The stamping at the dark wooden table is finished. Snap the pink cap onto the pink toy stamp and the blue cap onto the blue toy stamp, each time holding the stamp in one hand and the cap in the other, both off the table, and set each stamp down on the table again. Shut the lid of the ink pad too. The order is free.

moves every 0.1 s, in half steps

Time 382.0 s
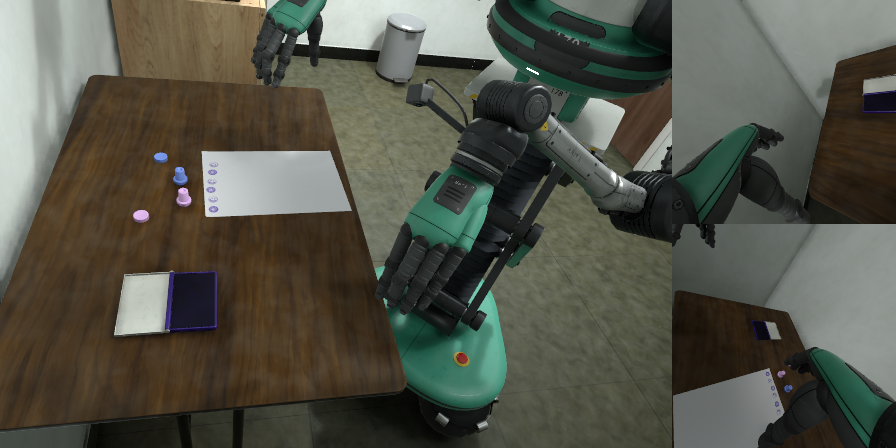C543 R497595448499600499443499418096t515488623i521606624m504606625r487607622l472604602e538485517 L540605348500600500557501582096t515512623i521394624m504394625r487393622l472396602e632592378

hold
Rm500498500
Ri498500500m500481499r500489501l500498501
Ri496500500m500456485r500458494l502476507
Ri495500500m502446462r502437467l506446496
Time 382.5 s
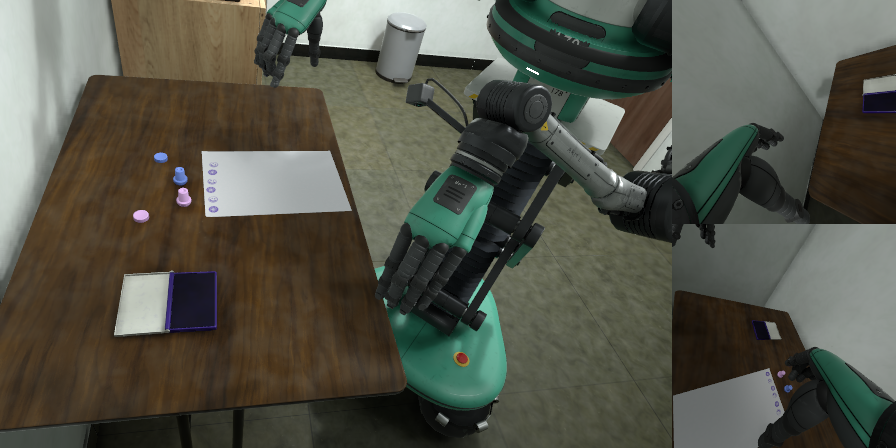C543 R497595448499600499443499418085t515488623i518605624m504571617r487575620l473588608e538485517 L540605348500600500557501582096t515512623i521394624m504394625r487393622l472396602e632592378

Rm502460457r503451448l507440468
Ri498500500m502483470l505463455
Rl501490466
Rm500499494l500500486
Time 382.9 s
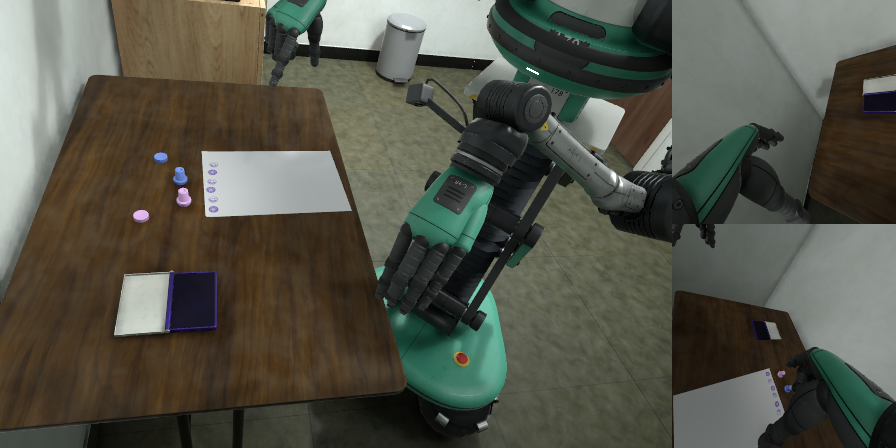C543 R497595448499600499443499418072t515488623i515605624m506543578r490540571l478538564e538485517 L540605348500600500557501582096t515512623i521394624m504394625r487393622l472396602e632592378

Rm500500495r500500495l500501494
hold
Li501500500r500511501l500502501
Li502500500m501500500r500542494l502524507
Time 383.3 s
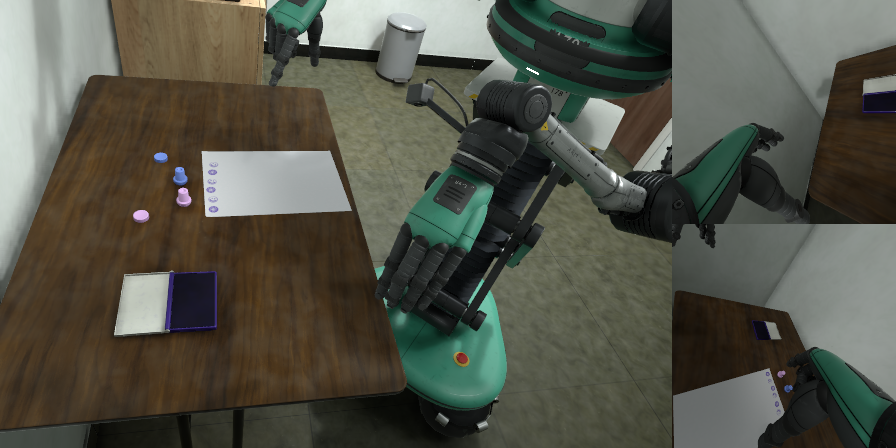C543 R497595448499600499443499418072t515488623i515606624m506543574r490540566l479539560e538485517 L540605348500600500557501582096t515512623i522395624m504394625r487401622l472398604e632592378

Li502500500m502500500r502563467l506554496
Lr503550448l507560468
Ll505537455
Ll501510466
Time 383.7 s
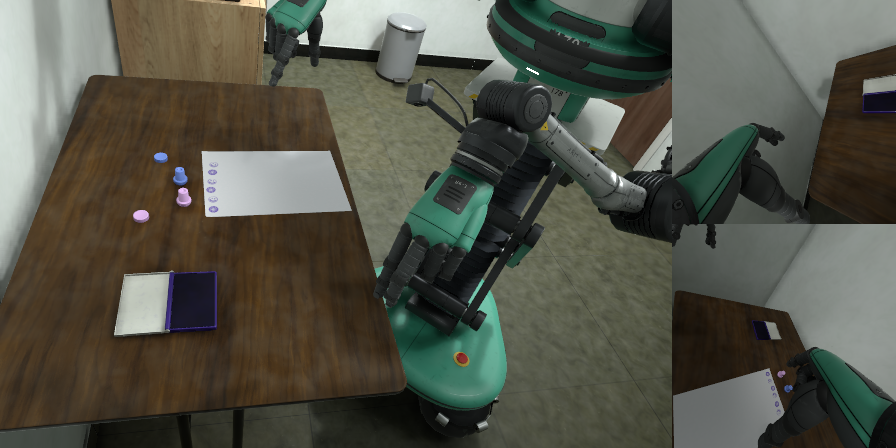C543 R497595448499600499443499418072t515488623i515606624m506543574r490540566l479539560e538485517 L540605348500600500557501582096t515512623i523394624m506394625r490461572l479462570e632592378

Ll500500486
Li500502501r500499495l500499494
Rt500506502i500495502 L502496505500508500500t500494501i500509501m500506500e508498491
Rt500511502i500489502 L508492512500520500500t500489501i500514501m500512500e522492479
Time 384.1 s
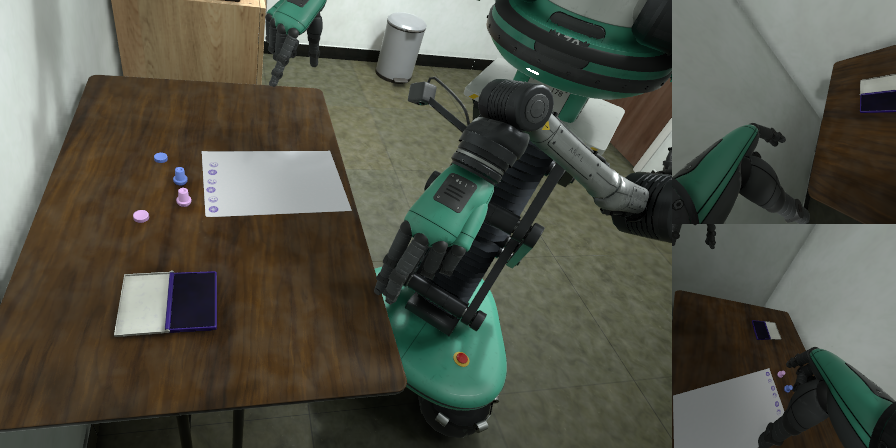C543 R497596448499600499443499418067t515491624i515602625m506543574r490540566l479539560e538485517 L541604349500600499561501579094t515509624i523401626m506398625r490460567l479461560e633592377

Rt500511501i500489501 L512488518500528500500t500488501i501512500m500512500e533486468
Rt500510499i500488496 L513486521500534500500t500487500i501510500m500512500e533488473
Rt500508496i500490491 L514488523500538500500t500488500i500511500m500512500e529496482
Rt500510490i500488484 L513486525502538501500t500487500i500511500m500512500
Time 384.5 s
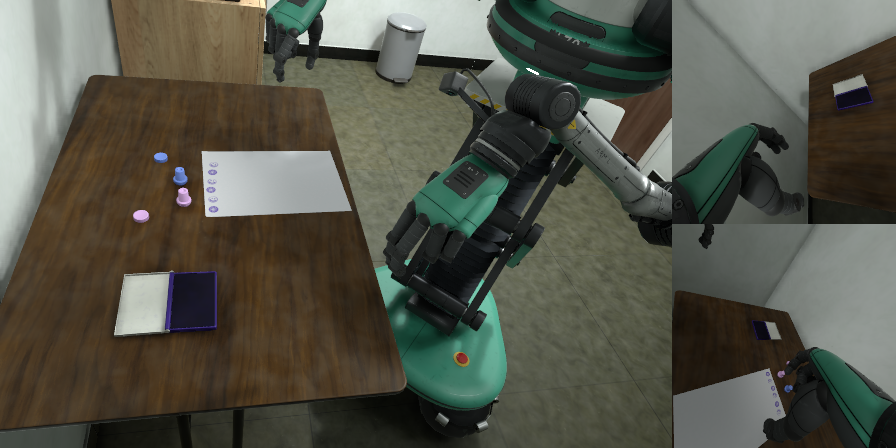C543 R497595448499600499443499418046t515504624i516586621m506543574r490540566l479539560e538485517 L543602353500600499576501565066t515494624i524415626m506412625r490460566l479461560e640590372

Rt501512483i501489486 L513486525503538499500t500488500i500511500m500512500
Rt500509486i501490492 L514486523501536498500t500489500i500505500m500511500
Rt500510492i501490498 L514486523500536500500t500497500i500505500m500505500
Rt501511497i501489499 L514486523502536501500t500498500m500503500
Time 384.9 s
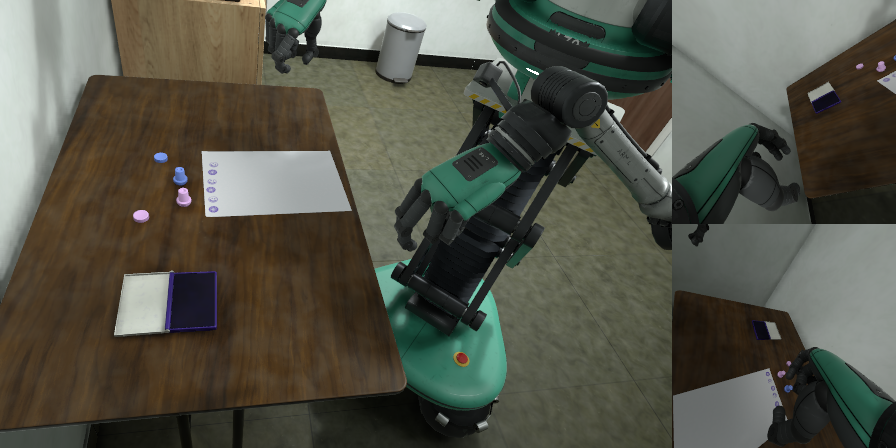C543 R497595448499600499443499418023t516519607i517570608m506543574r490540566l479539560e538485517 L546599359500600499592500539042t515482624i524425626m506425625r490460566l479461560e644589370

Rt502511499i501495500 L513488521502534501500
Rt501505500i500499500 L509492515500526500500t500493499i500504499m500505499r500500498l500500498
Rt499498499i500498499m500500499r500501499l500500499 L505494509501516498500t500499500i500501500m500501500r500499500l501500500
Rt499495500i500497500m500500501r500501500 L502496505t500499500i500499500r500500501
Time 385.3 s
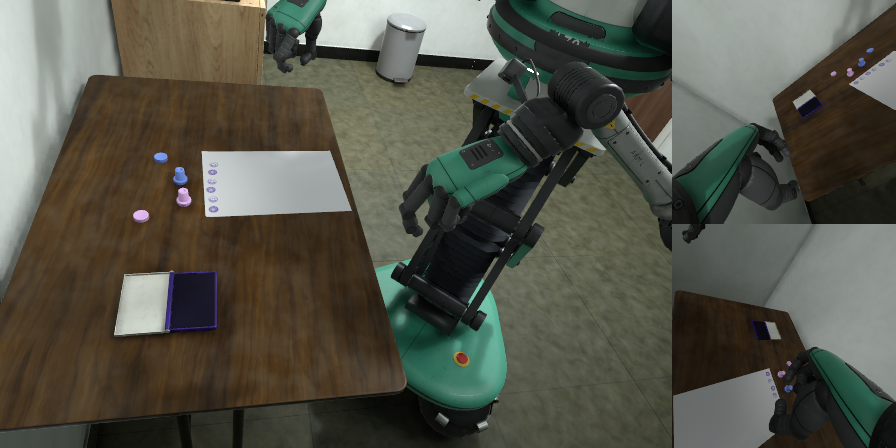C543 R497595448499600499443499418015t517525606i517566607m506543573r490540566l478539559e538485517 L548597361500600500597500523036t515479624i524428625m506428625r490460566l479461559e646589369

Rt500501500i500498500m500500501 Lr500500501l500500501
Rl501500500 Lt500501500i500499500
Rt501504500
Rt500501499i500498499
R500498500t500504498i501495498m500500498r500500498l500500499
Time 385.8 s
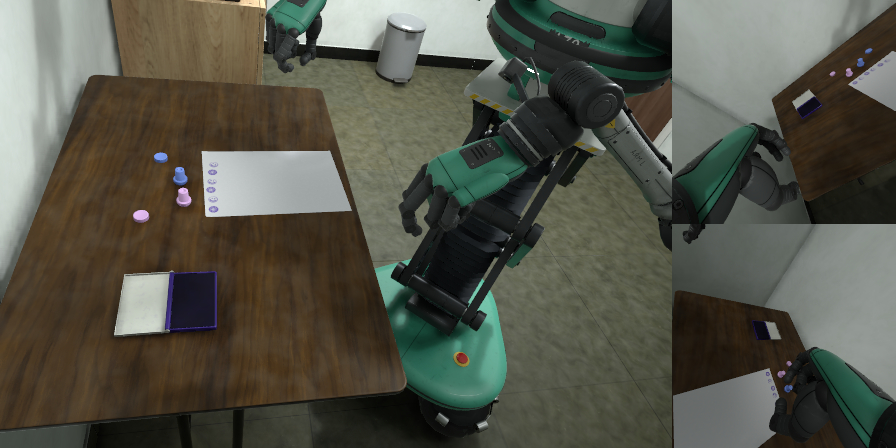C543 R497595448499600499443499418012t517527606i517565608m506543574r490541566l479539559e538485517 L548597362501600500597500523038t515480624i524427625m506427625r490460566l479461560e646589369

R493496497497502501500t500501500i500499500m500501500r500499500l500500501
R481490494495506502500t500504499i500497499m500500499r500500499l500500499
R469484491490512504500t500500501i499502501m500500501r500500501l500500501
R455480488487516505500t500500501m500500501
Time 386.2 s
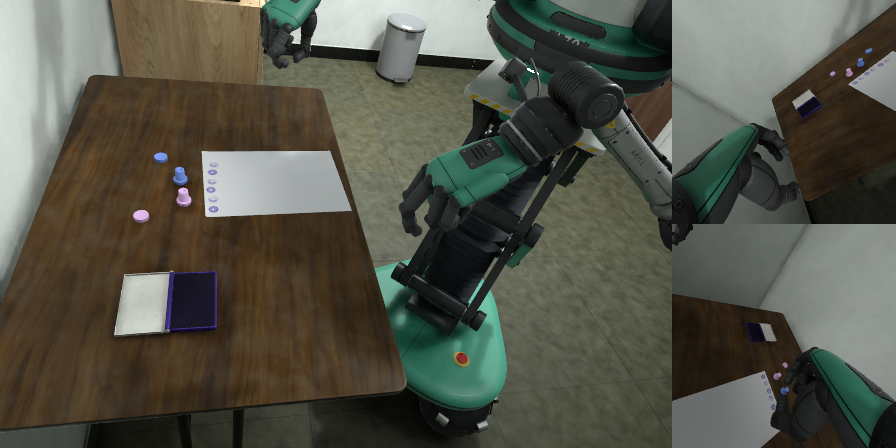C543 R493594446498600496439495421008t517530605i518562607m506543573r490540565l479539559e537486519 L548597362501600500597500523038t515480624i524427625m506427625r490460566l479461560e646589369

R443474485482520506500
R435468483481524505500i500501500
R426464484476530505500e479548545
R417462485474534504500e473562549
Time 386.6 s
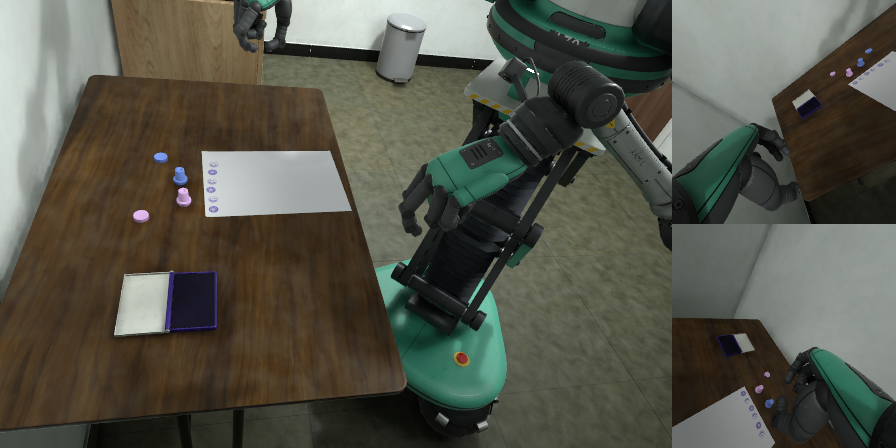C543 R480587442492598482427482434010t517529607i518564608m506543574r490540566l479539560e533493526 L548597362500600500597500523038t515480624i524427625m506427625r490460566l479461560e646589369

R413460485471536501500e469572548
R410460486470538498500e466578540
R408462487467540495500e462584534
R409466483467542490500e458592523
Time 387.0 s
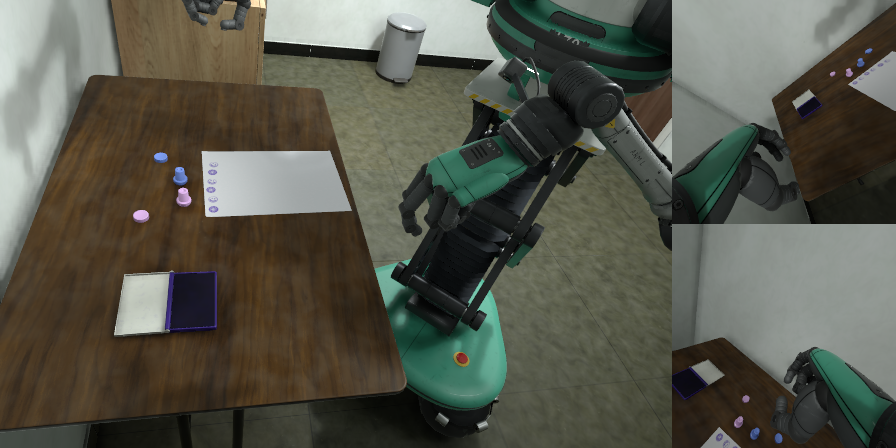C543 R460578439487592464412472462010t517529607i518565608m506543574r490540566l479539560e526509535 L548597362500600500597500523038t515480624i524427625m506427625r490460566l479461560e646589369

R415470479467542486500e454596511
R422478473467540481500e450600494
R429480463466538477500e448596478
R440486451469534471500e445590459
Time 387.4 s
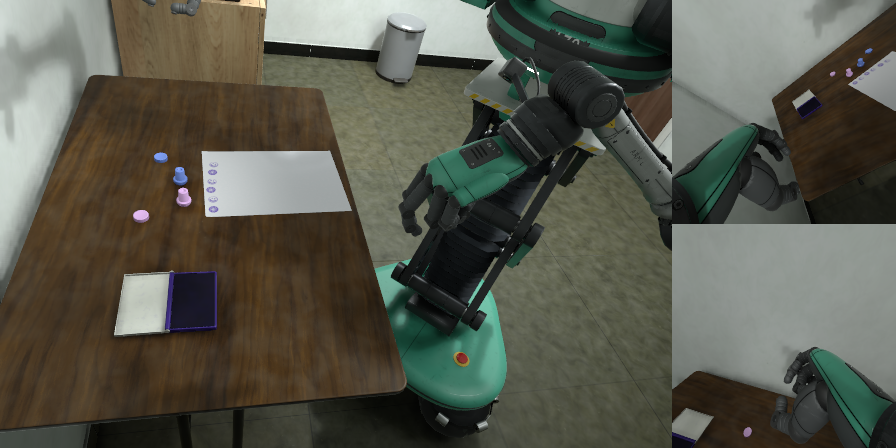C543 R445573434486584448403478491010t517529607i518565608m506543574r490540566l479539560e516529534 L548597362500600500597500523038t515480624i524427625m506427625r490460566l479461560e646589369

R454484435471530466500e444580442
R462488425477526466500
R455516433494520473500
R445548446507514479500
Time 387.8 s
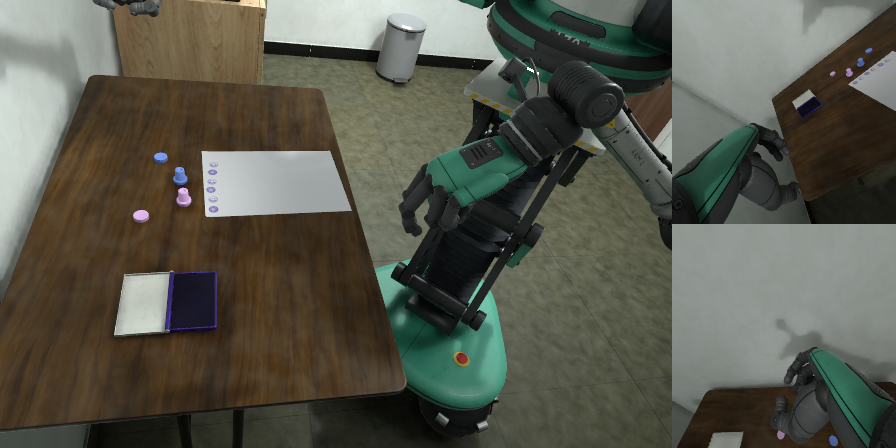C543 R436571420494576435401503513010t517529607i518565608m506543574r490540566l479539560e505545519 L548597362501600500597500523038t515480624i524427625m506427625r490460566l479461560e646589369

R449572452513508479500
R464588452516506477500
R483594447519504476500
R491566433521496492500e495540394
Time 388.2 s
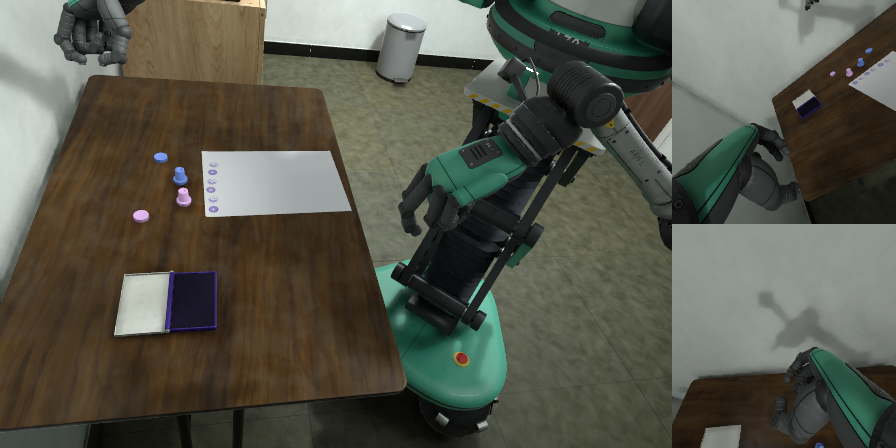C543 R427587410504582443404519520010t517529607i518565608m506543574r490540566l479539560e500557497 L548597362501600500597499523038t515480624i524427625m506427625r490460566l479461560e646589369

R488528421521486513500e503534395
R489510417521482522500e511530398
R499512421521482522500e517526403
R510520426523482518500e524524408
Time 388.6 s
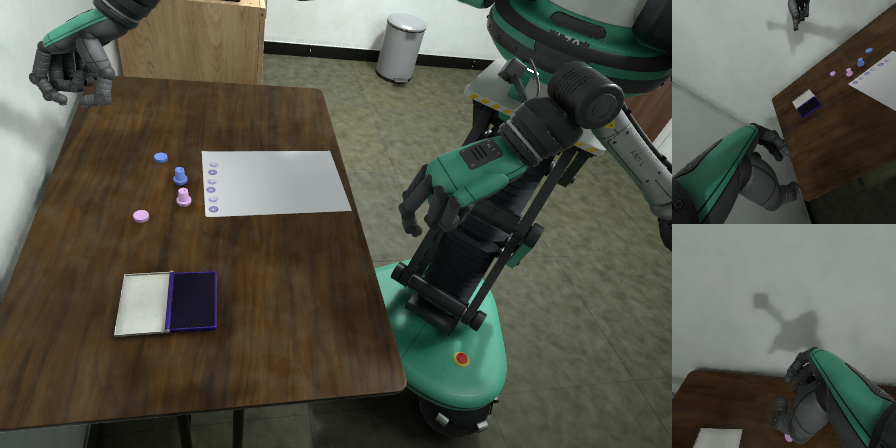C543 R425595392504591458401510511010t517529607i518565608m506543574r490540566l479539560e502563475 L548597362501600500597499523038t515480624i524427625m506427625r490460566l479461560e646589369

R519524430524482515500e529516410
R527530436525482513500e531514416
R534530441524484510500e534510425
R541532445525484508500e534506434
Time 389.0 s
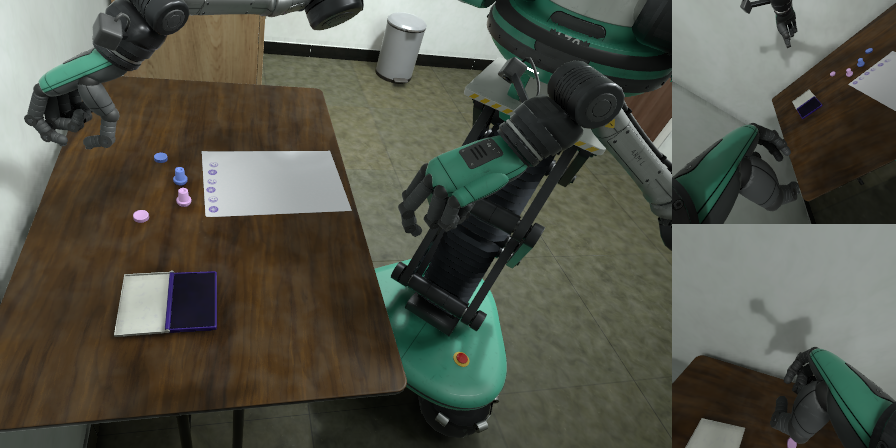C543 R431601378501597475400501499010t517529607i518565608m506543574r490540566l479539560e508566457 L548597362501600500597499523038t515480624i524427625m506427625r490460566l479461560e646589369

R543530451524484506500e534504441
R544528458523484503500e533502449
R542526463519486502500e531500457
R539522469516488503500e528500464
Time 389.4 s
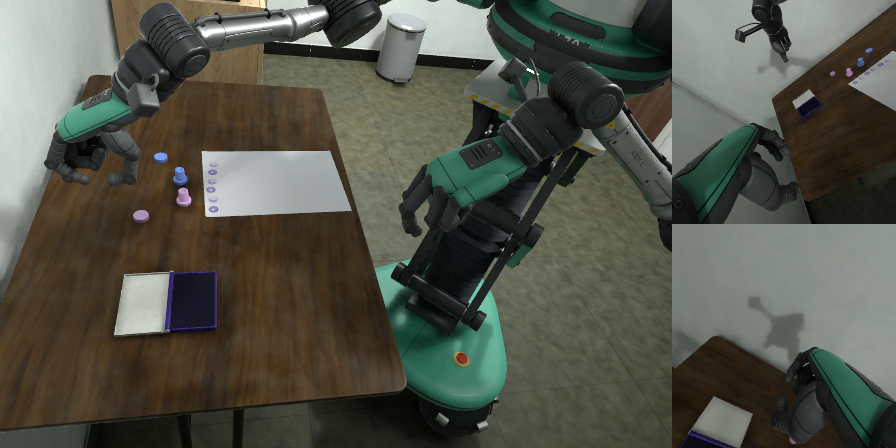C543 R440607370501600491401500488010t517529607i518565608m506543574r490540566l479539560e515566446 L548597362501600500597499523038t515480624i524427625m506427625r490460566l479461560e646589369

R534518477514490502500e523500471
R527514483510492502500e518500479
R518508488506494501500e513500486
R509504493
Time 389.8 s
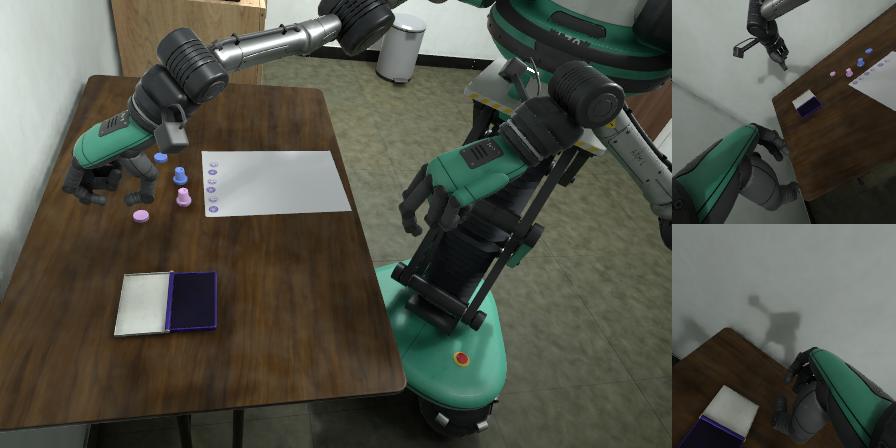C543 R445610366500600499402500482010t517529607i518565608m506543574r490540566l479539560e519566441 L548597362500600500597500523038t515480624i524427625m506427625r490460566l479461560e646589369

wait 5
R499498502
hold
hold
R502498501
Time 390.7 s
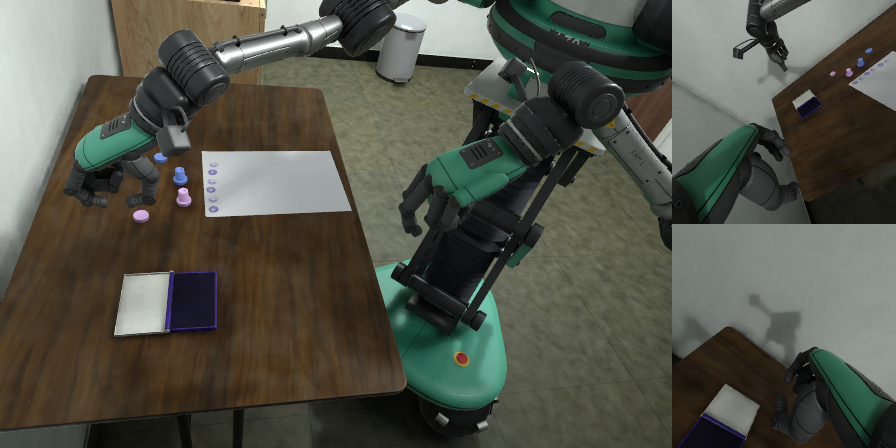C543 R446611366500600500402500482010t517529607i518565608m506543574r490540566l479539560e519566441 L548597362501600500597499523038t515480624i524427625m506427625r490460566l479461560e646589369

R502504501 L500504500
R500516500e501522498 L500516500e501518498
R500534500502498501500e499546497 L500532500e499536497
R501550498503498499500e496562498 L500546500e497552497
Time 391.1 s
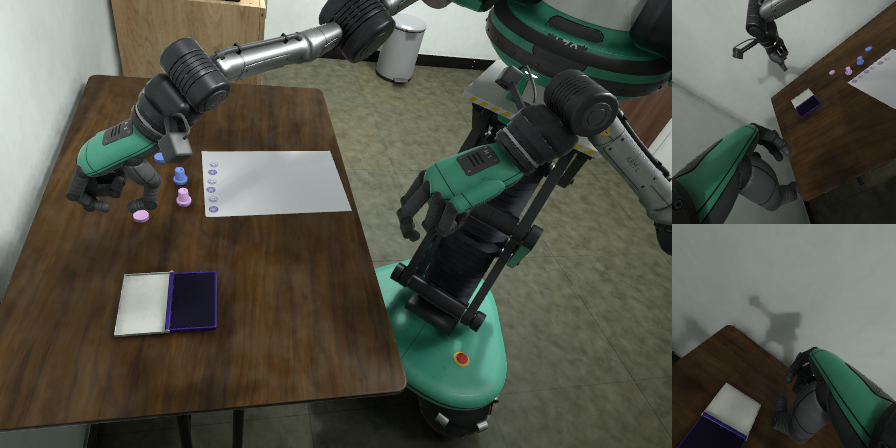C543 R446615366500600500402500481010t517529607i518565608m506543574r490540566l479539560e519571441 L548601362501600500597499523038t515480624i524427625m506427625r490460566l479461560e646592369

R499554497e496566498 L499552497502500501500e497556497
R500554500e496568498 L499554497e499556497
R500544500e496564500 L500544500e496550494
R500538500e494562499 L501536503e494546493
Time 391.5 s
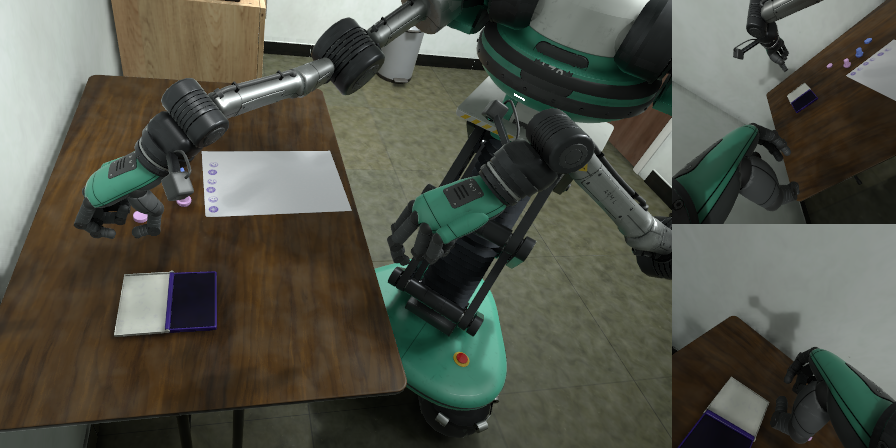C543 R446626366501600501402501481010t517529607i518565608m506543574r490540566l479539560e519585441 L548612361500600501597499523038t515480624i524427625m506427625r490460566l479461560e646604368

R502538501e494562499 L502538501e495548491
R500542500e496564500 L500542500e494550493
R500542500e494562498 L498542499e492550492
R500542500e494562498 L500540500e492550492
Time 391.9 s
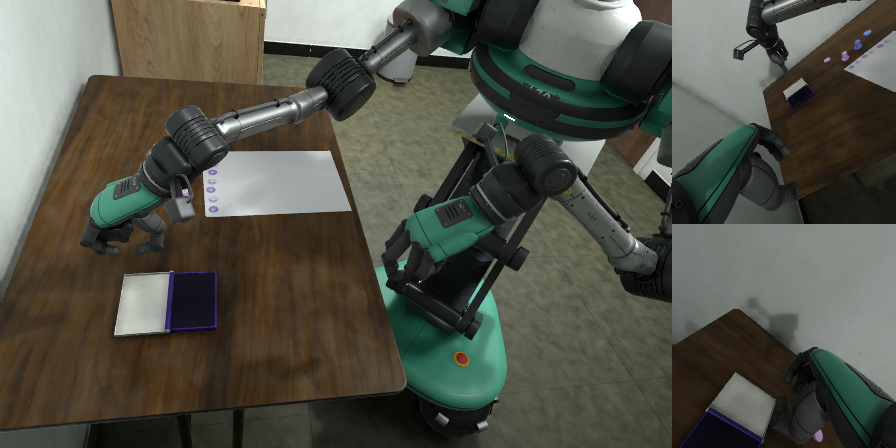C543 R446635365500600501402501481010t517529607i518565608m506543574r490540566l479539560e518598441 L548621362500600501597499523038t515480624i524427625m506427625r490460566l479461560e645614367

R500538500e494562498 L500538500e493548491
R500536500e494562498 L502538501e491550490
R502538501e495564496 L500538500e491552490
R502536501e495564496 L500536500e490550489
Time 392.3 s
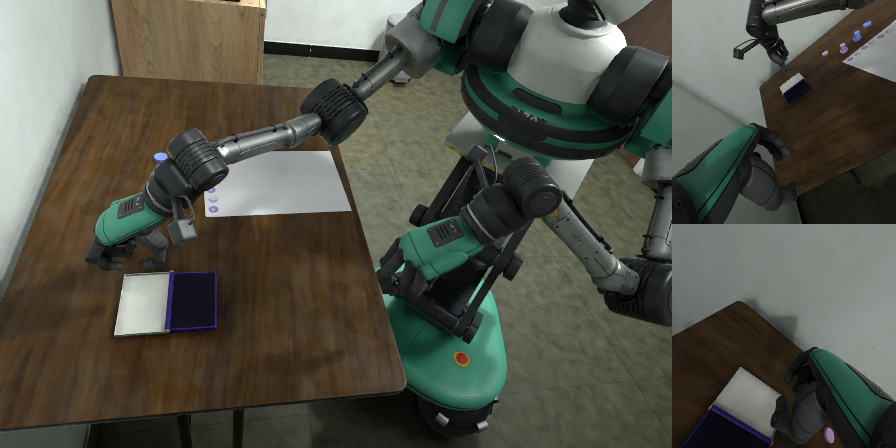C543 R446642366500600501402500481010t517529607i518565608m506543574r490540566l479539560e517612440 L548629361500600501597499523038t515480624i524427625m506427625r490460566l479461560e643625365

R500530500e496564494 L500532500e488550488
R500520500e495562491 L502524501e485548485
Re500540491 L501510503e487530490
R500496500 L501498503498500499500
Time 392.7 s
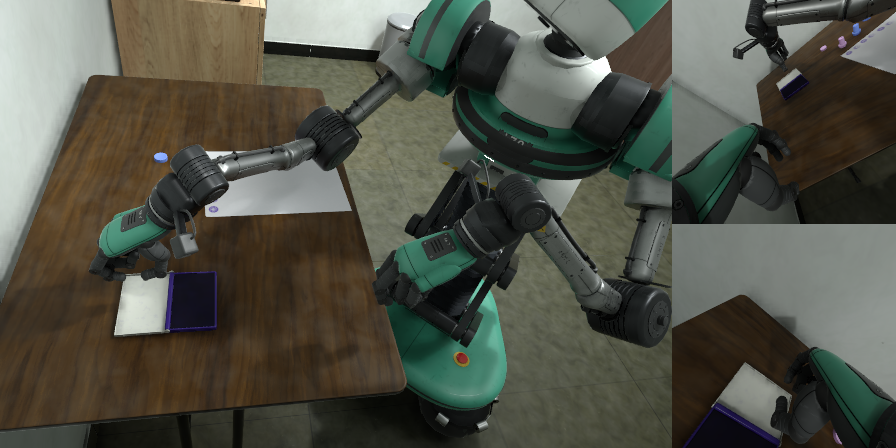C543 R446649366501600501402501481010t517529607i518565608m506543574r490540566l479539560e516624439 L548635361500600501597499523038t515480624i524427625m506427625r490460566l479461560e641635363

R500490500497500501500 L501492503497500501500
hold
hold
L499504497
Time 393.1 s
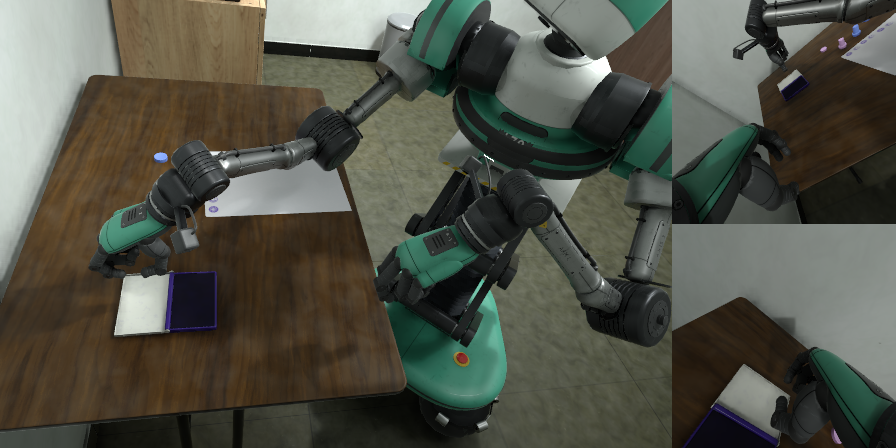C543 R446647366500600499402500481010t517529607i518565608m506543574r490540566l479539560e516624439 L548634362500600500597500523038t515480624i524427625m506427625r490460566l479461560e641634363

R490516493502502501500
R472538483502504501500
R467556481
R476562485500502500500
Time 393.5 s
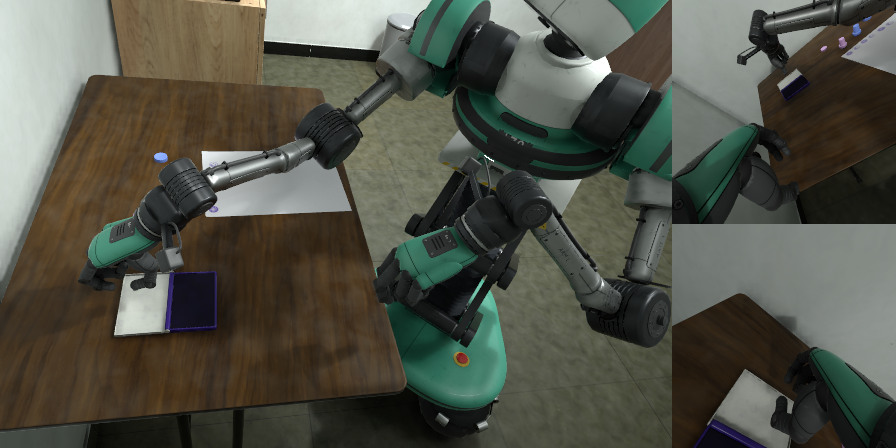C543 R442652363500600501401500483010t517529607i518565608m506543574r490540566l479539560e516620436 L548634362500600500597500523038t515480624i524427625m506427625r490460566l479461560e641634363

R488554493
R496536498
R501520503
R501512503
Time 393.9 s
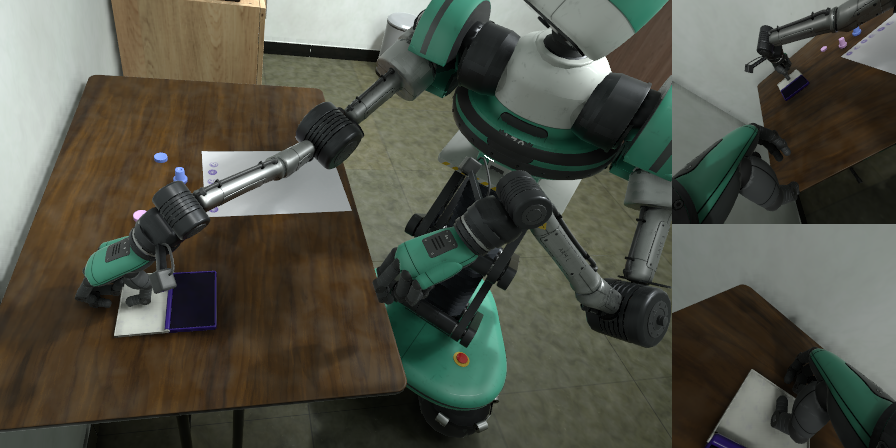C543 R440661362500600500401500483009t517530606i518565608m506543574r490540566l479539560e516619434 L548634362500600500597500523038t515480624i524427625m506427625r490460566l479461560e641634363

hold
hold
Rt500502501i500497500
Rt501501500i500498499r500500499l500500499
Rt501504500i501496499m500500498r500500498l500500498
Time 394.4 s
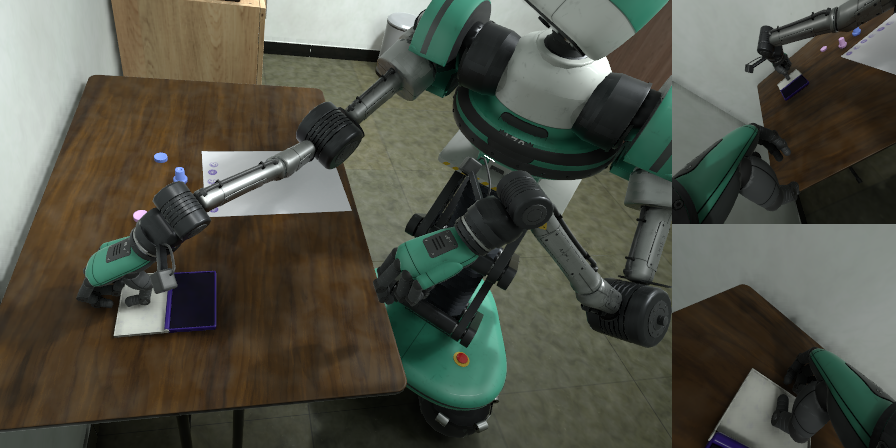C543 R440662362500600500401500483007t517531605i518563607m506543574r490540566l479539559e516619434 L548634362500600500597500523038t515480624i524427625m506427625r490460566l479461560e641634363

Rt501505499i501495498m500500497r500500497l501500497
Rt501505499m500500497r500500497
Rt500504500i500496499m500500497r500500497l501501497
Rt500501501i500499500m500500497r500500497
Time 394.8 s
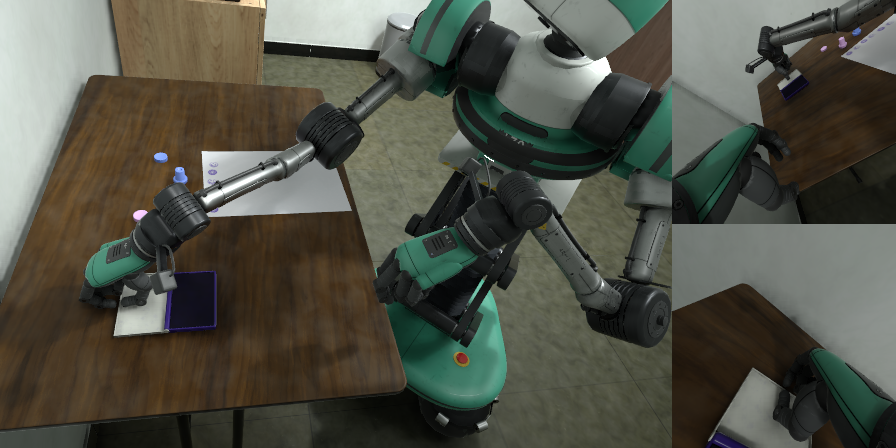C543 R440662362500600500401500483000t518537603i519558606m506543570r490540562l479540556e516619434 L548634362500600500597500523038t515480624i524427625m506427625r490460566l479461560e641634363

Rt500502501i500498500m500500497r500500497l500500498
Rt500502500i500497499m500500497r500500497l500500498
Rt501503500m500500497l500500498
Ri500497499m500500497r500501497l500501498
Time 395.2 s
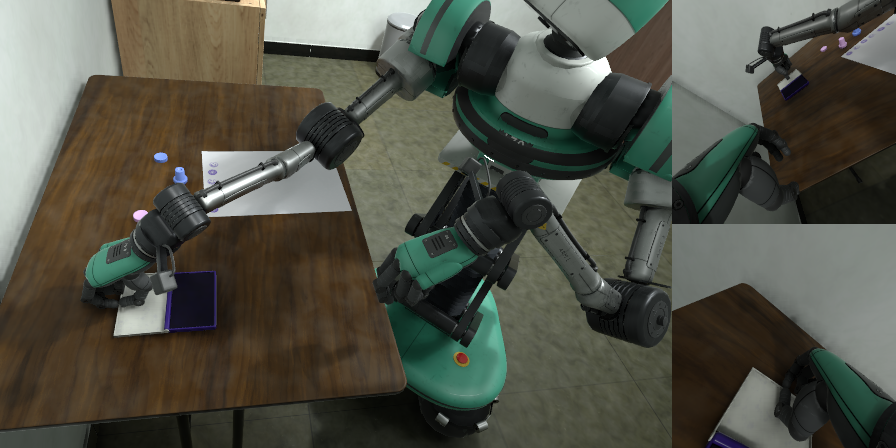C543 R440662362500600500401500483000t518540603i519555605m506543566r491540559l479540553e516619434 L548634362500600500597500523038t515480624i524427625m506427625r490460566l479461560e641634363

Rt500502501i500498500m500500497l500501498
Rt500502501i500498500m500501498r499501498
Rr499501499l500501499
Rt500503500i500497499m500501499
Rm500501499r500502499
hold
Ri501496499
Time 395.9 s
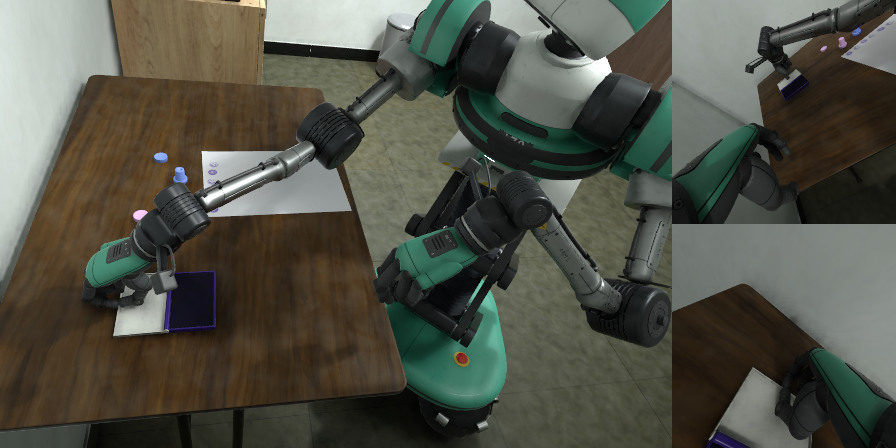C543 R440662362500600500401500483000t518541604i519554606m506545563r490543556l478542551e516619434 L548634362500600500597500523038t515480624i524427625m506427625r490460566l479461560e641634363

hold
hold
Rt500504499e490494507
Re481490513
Rt501504499i500496498e477486518
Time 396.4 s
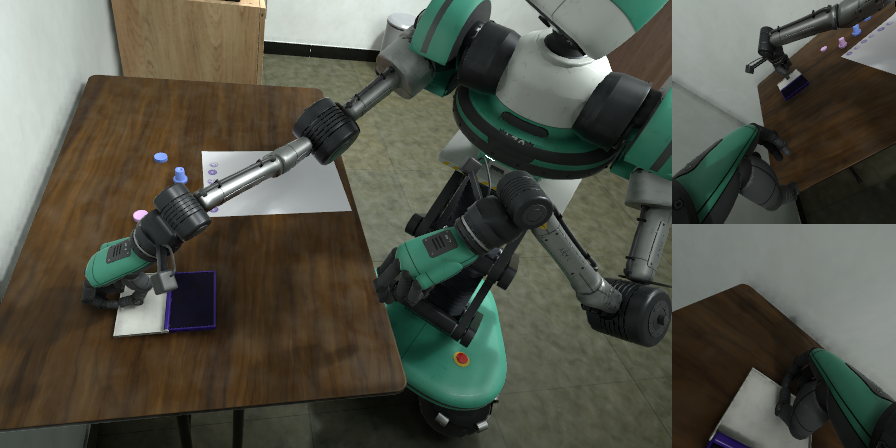C543 R440662362499600500401499483000t518541604i519554607m506545563r490543556l478542551e514618436 L548634362500600500597500523038t515480624i524427625m506427625r490460566l479461560e641634363

Re475486517
Re476484516
Re478484515
Re479480513
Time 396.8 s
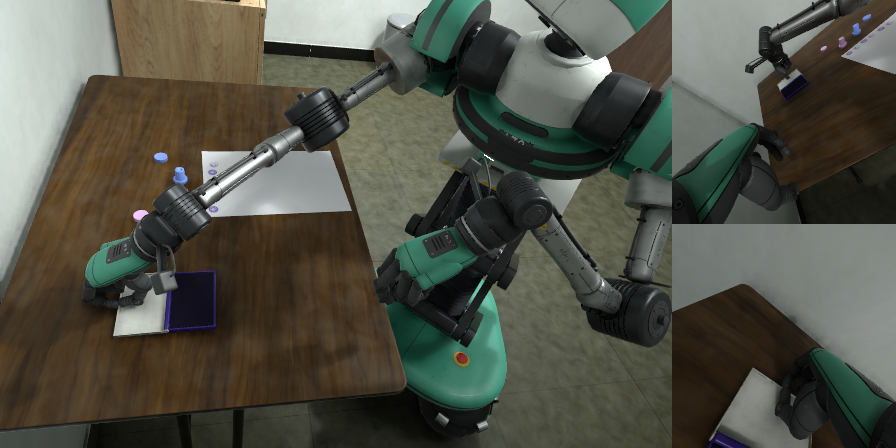C543 R440662361499600500401499483000t518541604i519554607m506545563r490543556l478542551e509614439 L548634362500600500597500523038t515480624i524427625m506427625r490460566l479461560e641634363

Re480478511
Re481478509
Re483478508
hold
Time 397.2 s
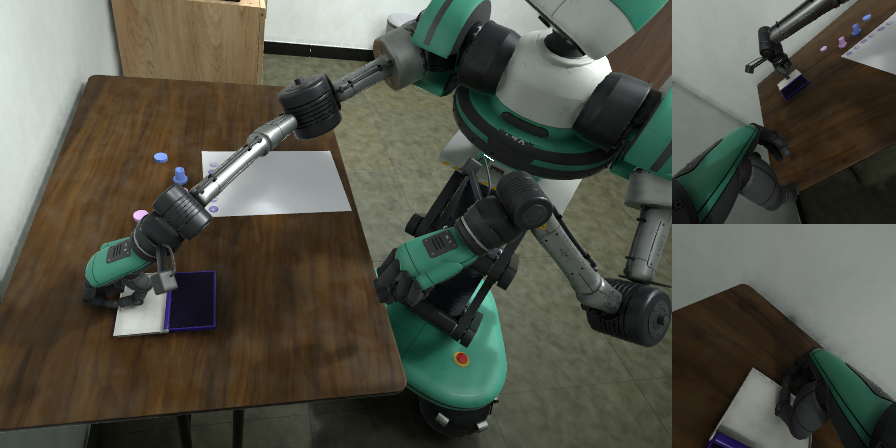C543 R440662361499600500401499483000t518541604i519554607m506545563r490543556l478542551e506609441 L548634362500600500597500523038t515480624i524427625m506427625r490460566l479461560e641634363

R498506504501502498500
hold
hold
R501506503
R501496503501498503500t501503499
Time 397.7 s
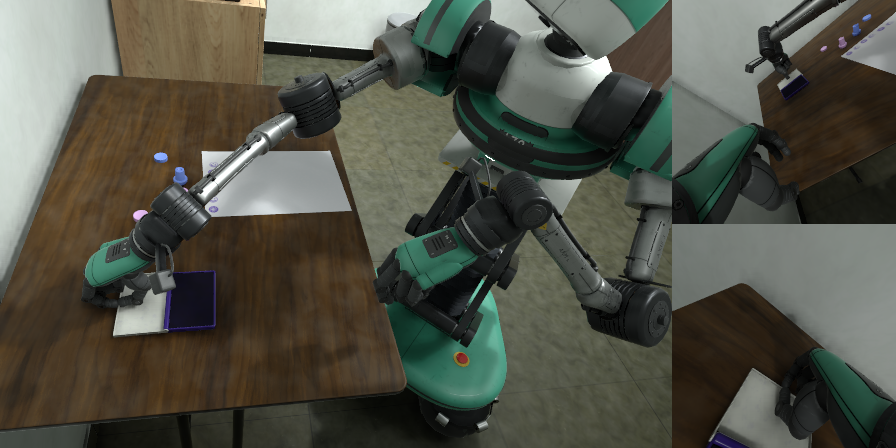C543 R440662362500600500401500484000t518541604i519554607m506545563r490543556l478542551e505609441 L548634362500600500597500523038t515480624i524427625m506427625r490460566l479461560e641634363

R503484503499498508500t501502500i501497499
R505470502497500516500t500501500i500498499m500500501
R510460502496500524500t500502500r500499501l500500501
R516454503495500531500m500499502r500499502
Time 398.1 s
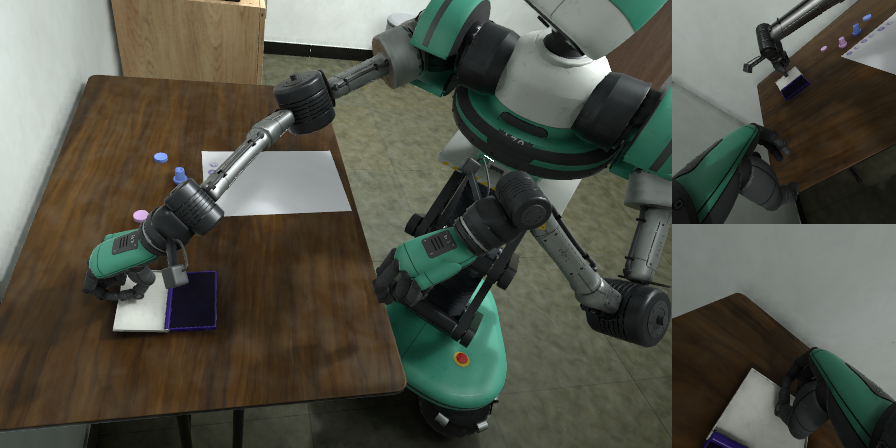C543 R440658362491600499402491484000t518541605i519554607m506545563r490543556l478542551e503610447 L548634362500600500597500523038t515480624i524427625m506427625r490460566l479461560e641634363

R523456503494500534500m500499502l501499502
R529462504492498538500m500500503r500500502e485506539
R534466506494498539500m500500502
R536472507494500539500t500501499m500500502l500500501
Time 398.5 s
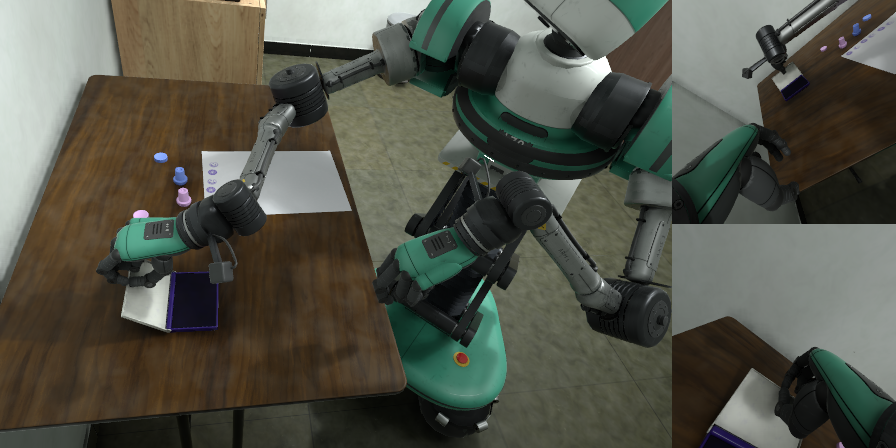C543 R445647363462592494409461484000t518541606i519554607m506544566r490542559l479541553e500612455 L548634362500600500597500523038t515480624i524427625m506427625r490460566l479461560e641634363

R535476505494500539500r500499501
R535484505494500539500
R535488505494500539500m500500501
R533494506494500539500i500499500
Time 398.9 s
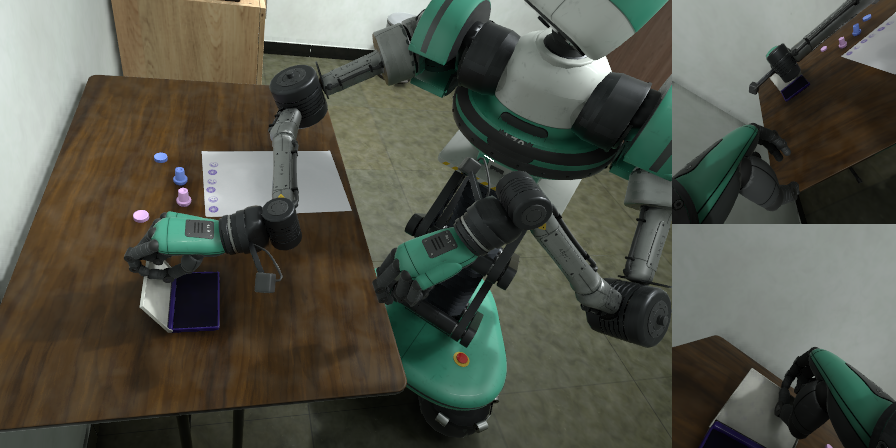C543 R451643364437577489424437487000t518541606i519554607m506544567r490541560l478541554e501615458 L548634362500600500597500523038t515480624i524427625m506427625r490460566l479461560e641634363

R529496504494500539500r500500501l500500501
R526500505494500533500
R523504503495500526500
R516508503498500514500t500501500
